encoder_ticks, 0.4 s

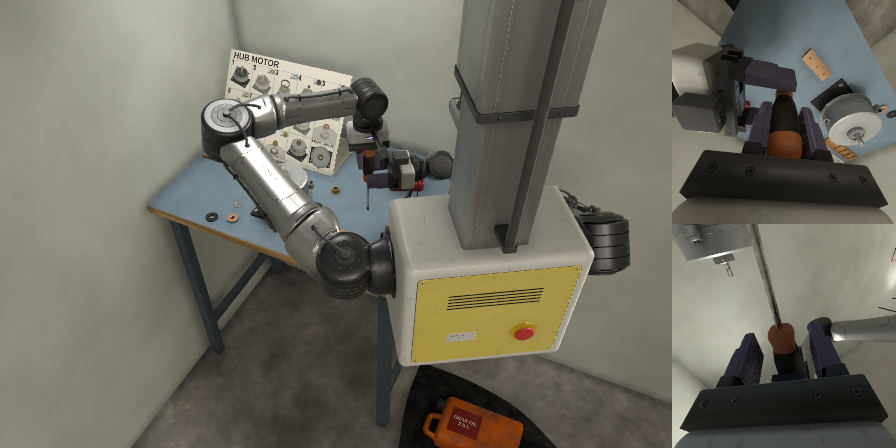R joints 51 18 -62 106 101 -27 -42, 451 136 1008, -2 100 0, -100 -2 0, 56. L joints 113 39 -103 115 106 -84 75, 451 141 1047, 1 0 -100, -1 100 0, 29. Torso joints 274. Base. Camera -666 279 1922, 72 -3 -69, -9 -100 -4
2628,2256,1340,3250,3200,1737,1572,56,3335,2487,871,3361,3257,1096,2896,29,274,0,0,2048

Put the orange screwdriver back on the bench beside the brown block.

2630,2251,1335,3246,3194,1742,1576,56,3334,2487,871,3361,3257,1097,2896,23,274,0,0,2048
